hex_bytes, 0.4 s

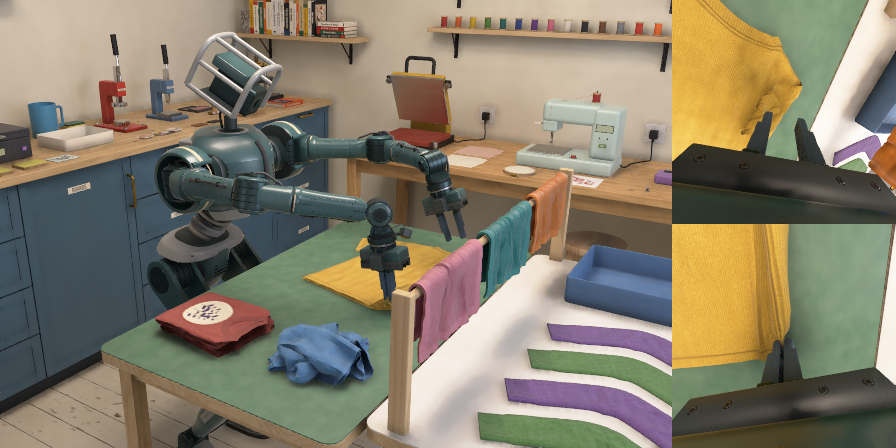R 132 716 1520, 15 98 -9, 83 -17 -53, 2. L 327 651 1763, 32 93 -18, 81 -37 -46, 32. Base. Camera 1534, 0 33 94, 100 0 0

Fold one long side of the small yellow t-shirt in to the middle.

800800800800800800FE97B981282B833832AF2B4D800800800
